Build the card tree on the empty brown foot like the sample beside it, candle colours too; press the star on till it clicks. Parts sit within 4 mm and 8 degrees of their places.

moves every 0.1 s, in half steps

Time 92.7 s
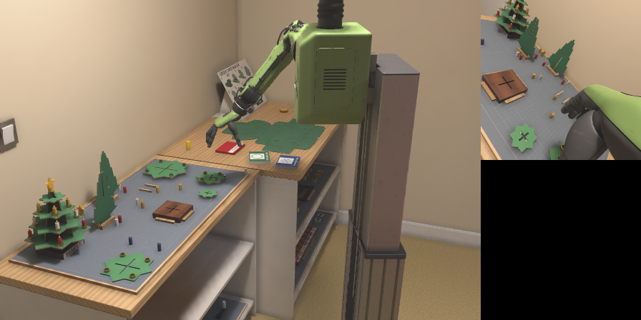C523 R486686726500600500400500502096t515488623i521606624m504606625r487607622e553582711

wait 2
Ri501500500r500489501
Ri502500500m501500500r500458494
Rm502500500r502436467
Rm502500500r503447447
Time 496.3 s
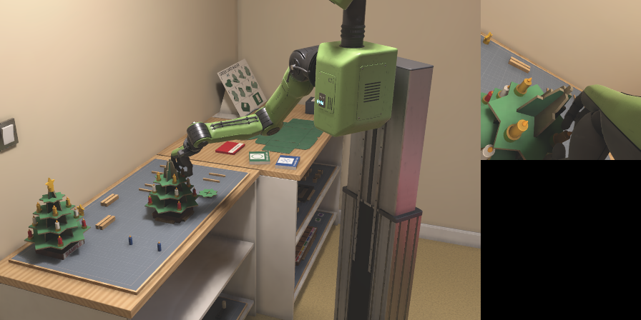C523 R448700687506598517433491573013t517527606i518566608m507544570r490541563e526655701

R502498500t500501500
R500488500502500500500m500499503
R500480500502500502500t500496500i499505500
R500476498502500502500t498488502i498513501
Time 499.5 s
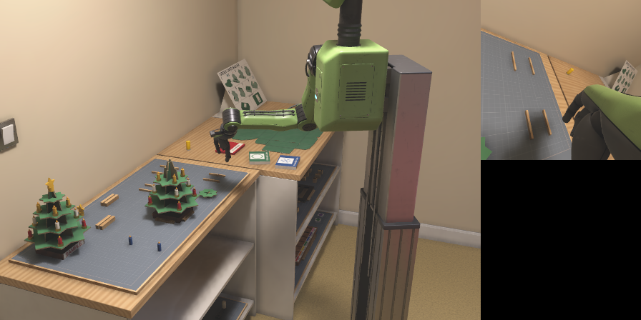C523 R482705736508599510457495590043t515507619i515587620m507543574r490540566e564657718

R452582458485468510500
R453582451484466513500
R455578447487468514500
R463566449489472513500
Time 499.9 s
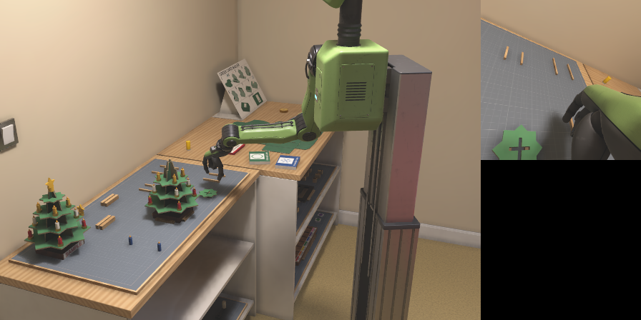C523 R472721726499600500438499578043t515507619i515587620m507543574r490540566e563664709

R472552456491476512500
R483534468494484510500
R489520481497490506500
R495508491
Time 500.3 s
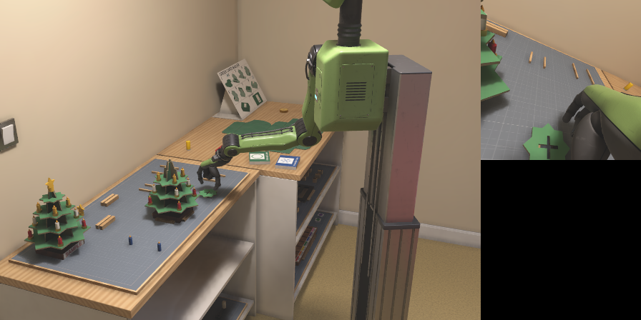C523 R469728720494600497430498571043t515507619i515587620m507543574r490540566e563667703

hold
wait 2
R500508500
R499518498497500499500
R499528498
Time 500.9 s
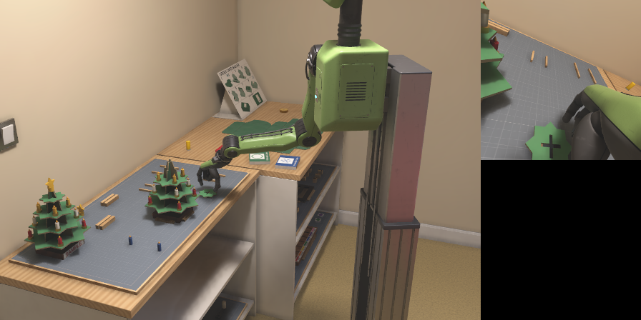C523 R469730720494600496430499571043t515507619i515587620m507543574r490540566e562667702

R498532496497498499500
R499526498
R499518498498500501500
hold
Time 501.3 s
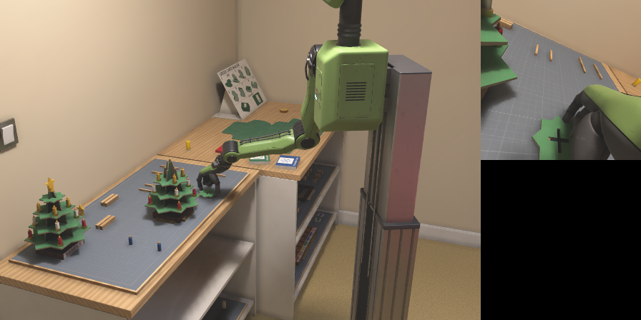C523 R468735719494600494429500571043t515507619i515587620m507543574r490540566e561668700

hold
R500500500
Rt500505494i500495493
Rt500505492
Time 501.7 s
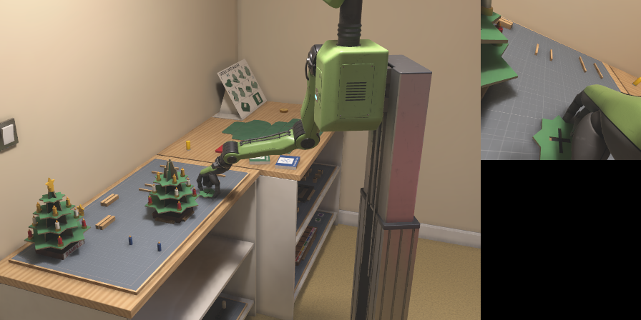C523 R468736719494600494430500571040t515509617i515584617m507543574r490540566e561668700

Ri500495492
Rt500501503i501498503
Rt500503505i501495505m500500497r500500497
hold
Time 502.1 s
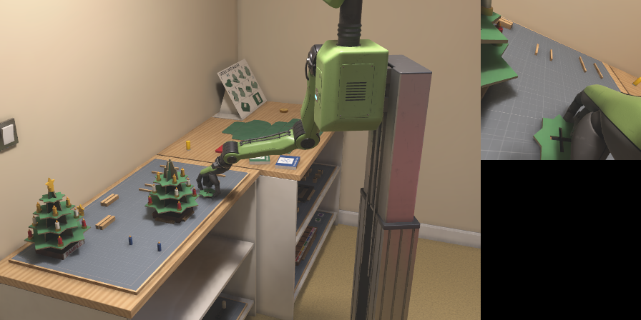C523 R468736719494600494430500571039t515509617i515584618m507543572r490540564e561668700

Rt500507497i500493497m500500497r500500497
Rm500500497r500500497
Rm500500497r500500497
Ri501494498m500500497
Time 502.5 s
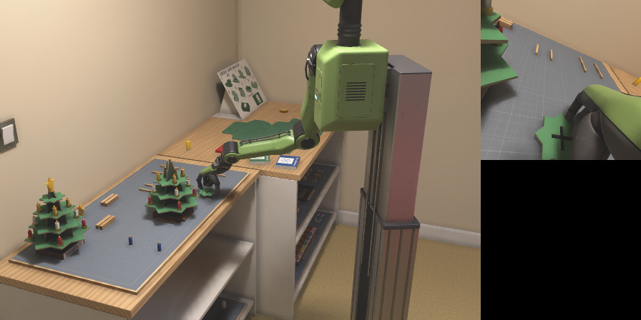C523 R468736719494600494430500571037t516512615i514585615m507543569r490540561e561668700

Rm500500497r500501497
R500494500
R500486500
R500474500500502500500t500505500m500501498r500501499
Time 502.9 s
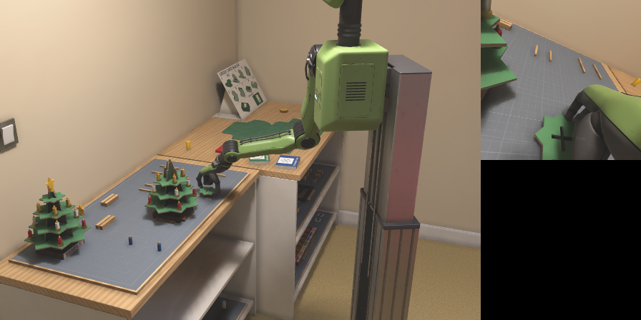C523 R468734719494600494430500571038t515511614i515584614m507543566r490541558e561668701

R499464498500506500500
R500462500502506499500
R500470500
R500484500500502500500
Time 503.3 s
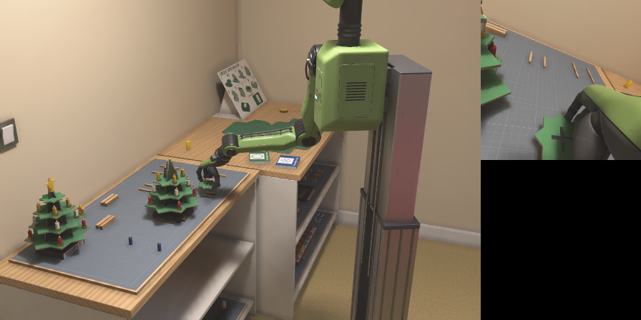C523 R468727719494600495432499573039t515510614i515583614m507544565r490542558e562667703

hold
hold
hold
R496490497500502500500
R492476498500504500500
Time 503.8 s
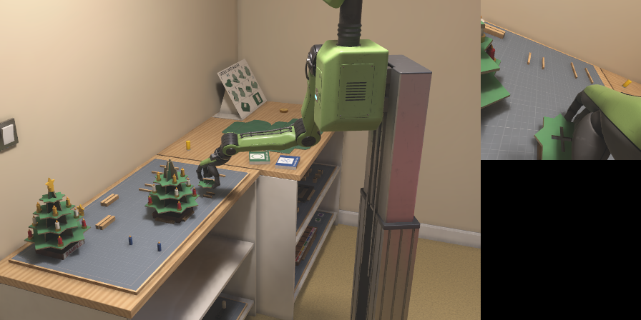C523 R468726719494600495433499574039t515510614i515583614m507544565r490542558e562667703

R487456498502506499500
R485438497502510499500
R483416493502514499500
R486404492501518497500
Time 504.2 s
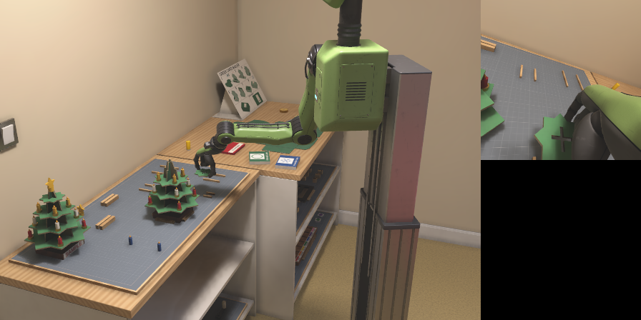C523 R465711718494600497439499580039t515510614i515583614m507544565r490542558e559666705

R494396489501520497500
R500398488501520497500
R507402487502518499500
R512410489500518500500
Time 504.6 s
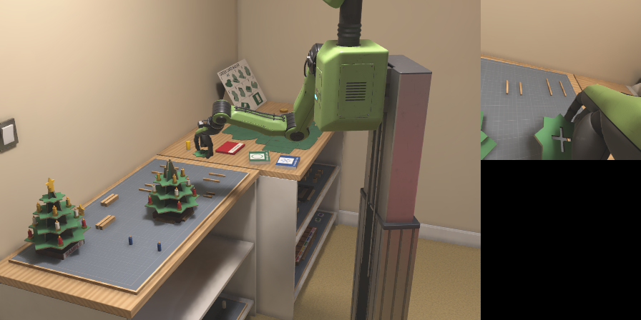C523 R465691716494600498451499587039t515510614i515583614m507544565r490542558e552663707

R517426489500516500500
R516440491501512497500
R512460493501508497500
R507476496500504500500
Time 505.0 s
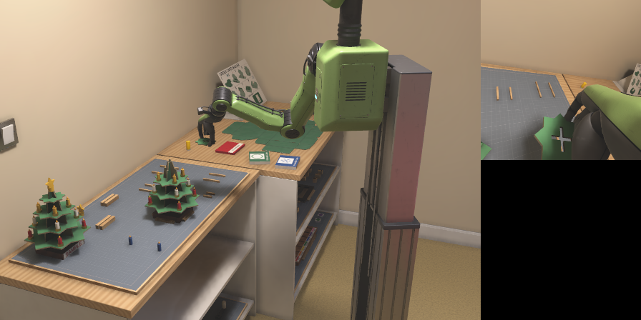C523 R468680714495600499458499591039t515510614i515583614m507544564r490542558e549661708

R504490498500502500500
hold
hold
hold
B500500505
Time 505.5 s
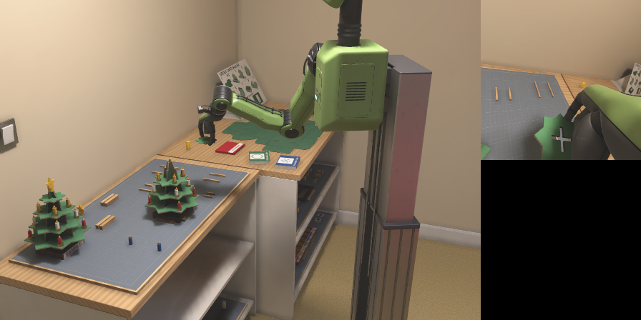C523 R468679714495600499459499591039t515510614i515583614m507544564r490542558e548661708

B500500518
B500500538
R498500496 B500500554
Rt502506500 B500500560
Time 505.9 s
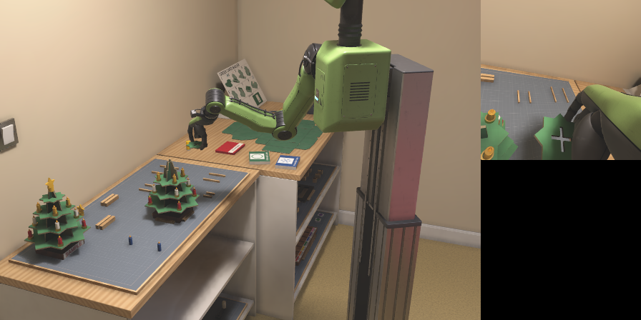C523 R459679700495600498448499586039t515510614i515583614m507544564r490542558e540661704

B500500557
B500500545
B500500526
hold
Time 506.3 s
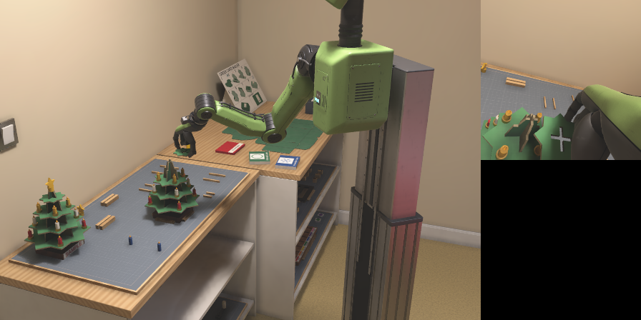C523 R451679685495600497439499579039t516510615i515583614m507544564r490542558e530661697

R501500504
R501500502
hold
Rt499506499
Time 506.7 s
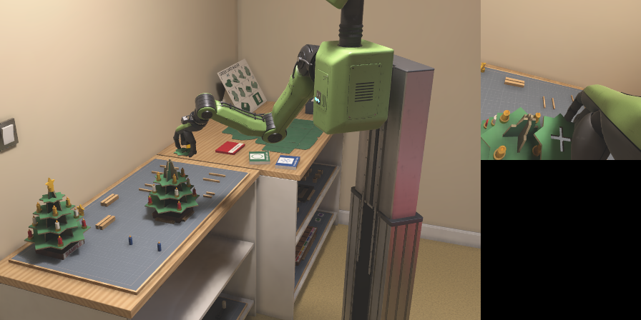C523 R451679686495600498440499580039t516510615i515583614m507544564r490542558e530661697

hold
hold
R500500500501498498500
R499500498501496498500
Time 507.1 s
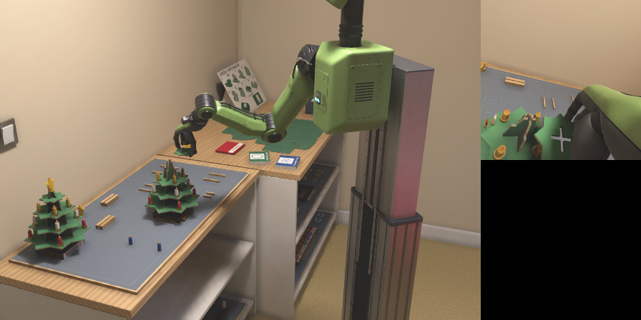C523 R451679686496600498439499579039t515510614i515583614m507544564r490542558e530661697

hold
hold
hold
R487504498500496500500
R471506494498492501500
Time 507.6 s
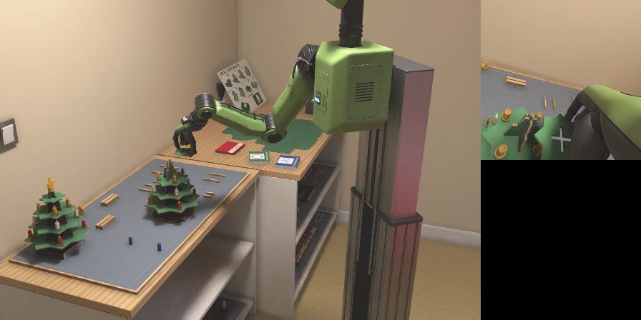C523 R450679685496600498437499578039t515510614i515583614m507544564r490542558e529661697

R451510487498488501500
R439514484496484501500
R448512484498486501500
R466508489498490501500
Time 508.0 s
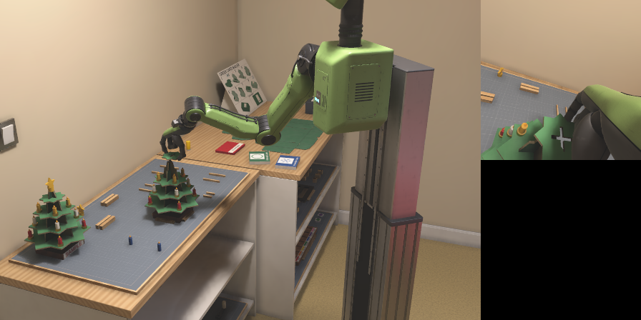C523 R439682682497600496430501572039t515510614i515583614m507544564r490542558e524661691

R486502494
hold
hold
R500500500
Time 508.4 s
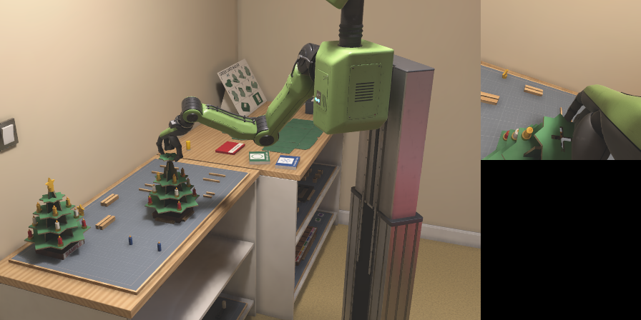C523 R438682682496600495429501570039t515510614i515583614m507544564r490542558e523661690

hold
R500504500
R501506502499500502500
R501510502
R501512502
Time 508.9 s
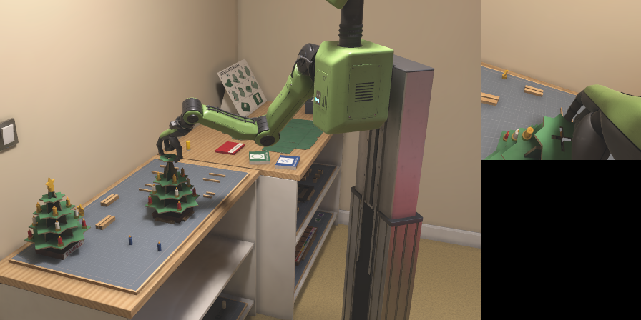C523 R437683682495600495429500570039t515510614i515583614m507544564r490542558e524661690

hold
hold
hold
R501504498499502498500
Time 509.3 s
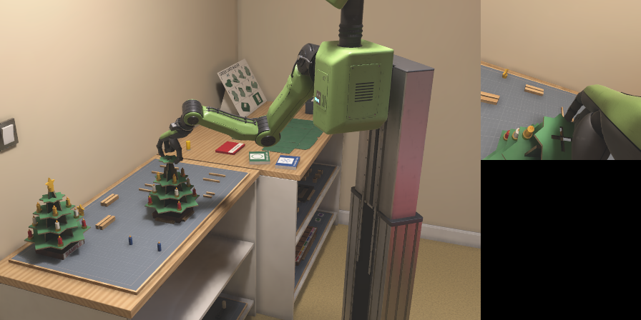C523 R437685682495600495429500570039t515510614i515583614m507544564r490542558e524661690

R501508498
R501512498
R501512498500500500500
R502508499
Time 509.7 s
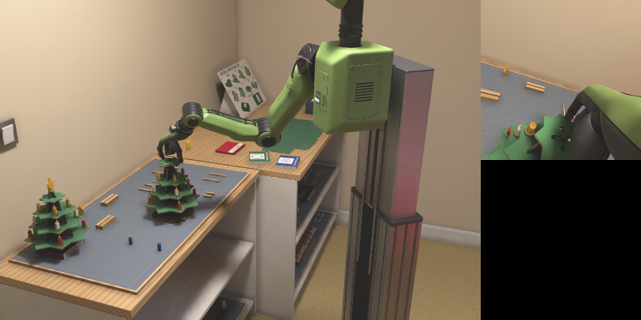C523 R438687681496600494429502571039t515510614i515583614m507544564r490542558e524662690

R500502500500500500500
hold
hold
R499512498
R500524500498500501500
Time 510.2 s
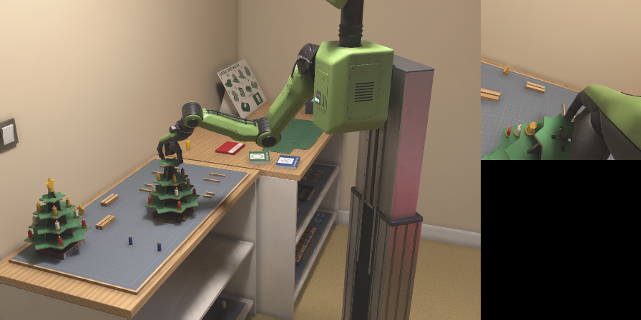C523 R438688682496600494429502571039t515510614i515583614m507544564r490542558e525662690

R500528500
R500524500
hold
R500506500500500500500
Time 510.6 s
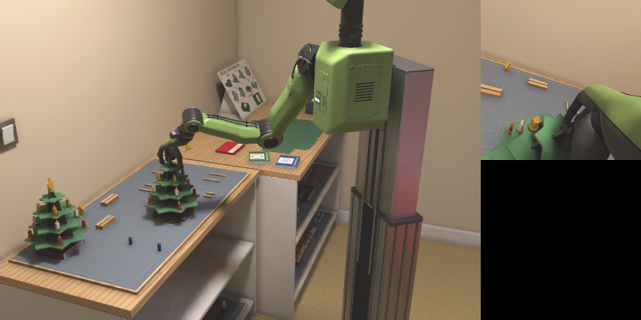C523 R438692682496600492429503571039t515510614i515583614m507544564r490542558e526663689

hold
hold
Rt500504499i500496500
Rt500502500i500498500
R499500498t500499501i500501501
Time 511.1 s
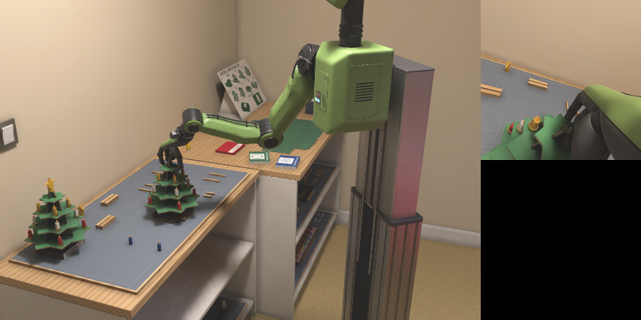C523 R438692682496600492429503571039t515510614i515584614m507544564r490542558e526663689

Rt500498504i500502504
Rt500497506i500503506
Rt500497507i500504507
hold
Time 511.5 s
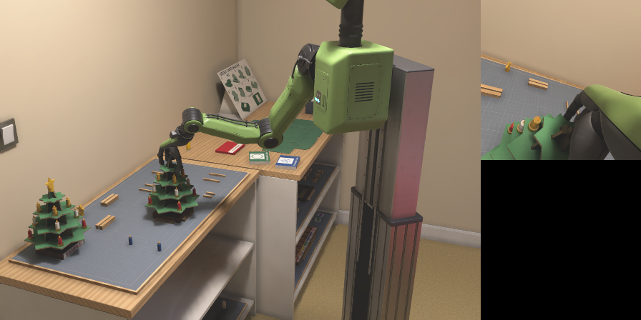C523 R438692681496600492429503571046t515506621i515589621m507544564r490542558e526663689

hold
R500500500t500499501
R500490500
R500476500502500499500
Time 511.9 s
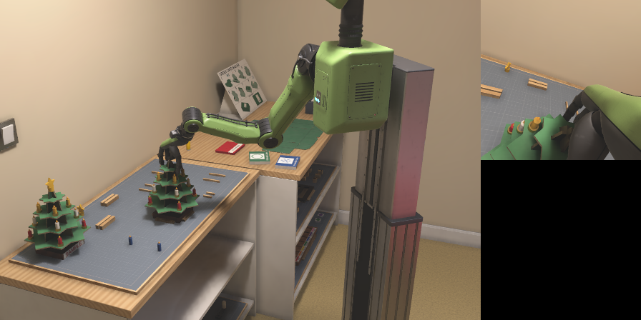C523 R438692681496600492429503571047t515505623i515589623m507544564r490542558e526663689

R500458500m500500502r500499502
R499446502504502501500t500502498i500496496m500499510r500498508
R498440521503510503500t501508491i502487485
R496438543504520507500t501511484
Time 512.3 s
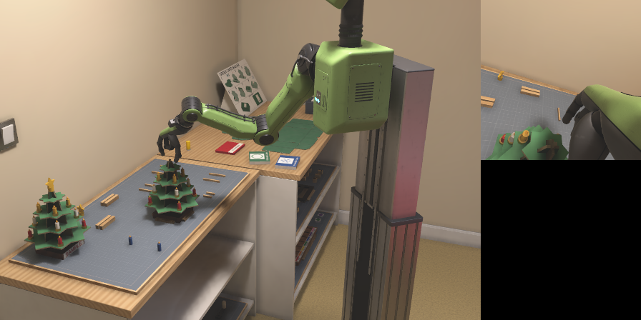C523 R437680684494600495433499574036t516510618i516579614m507543573r490540565e523660691

R495440562503528512500t501511486i501490490
R493436571504534513500t501509491i501492497
R494434574504536515500t501509497i500495499
R498434573505534517500t501505500i501495500
